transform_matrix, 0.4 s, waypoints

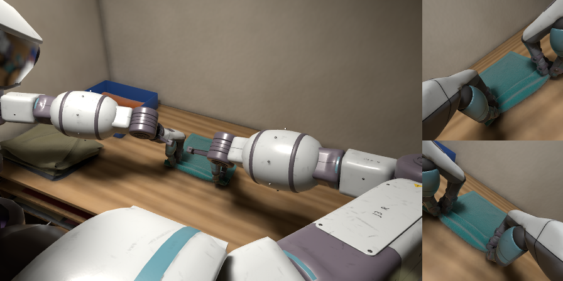R 673 -81 40, 2 4 -100, 100 7 2, 0, tips 21 42 154, 30 59 154, 6 61 153. L 685 101 40, 2 -4 -100, -99 15 -3, 0, tips 22 -44 155, 30 -63 155, 6 -61 155. Base. Camera 18 -248 683, 77 24 -58, 36 -93 9
right matrix: -0.074 0.997 0.017 0.673 0.996 0.073 0.040 -0.081 0.039 0.020 -0.999 0.040; gripper: 0.000; thumb: 0.021 0.042 0.154; index: 0.030 0.059 0.154; middle: 0.006 0.061 0.153
left matrix: -0.153 -0.988 0.025 0.685 -0.988 0.152 -0.037 0.101 0.033 -0.030 -0.999 0.040; gripper: 0.000; thumb: 0.022 -0.044 0.155; index: 0.030 -0.063 0.155; middle: 0.006 -0.061 0.155
base: 0.000 0.000 0.000

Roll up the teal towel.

right matrix: -0.053 0.989 -0.137 0.688 0.997 0.060 0.047 -0.081 0.055 -0.134 -0.989 0.052; thumb: 0.022 0.058 0.150; index: 0.030 0.053 0.151; middle: 0.006 0.059 0.152
left matrix: -0.140 -0.982 -0.129 0.699 -0.989 0.145 -0.030 0.100 0.048 0.123 -0.991 0.051; thumb: 0.023 -0.062 0.149; index: 0.030 -0.054 0.151; middle: 0.006 -0.057 0.152
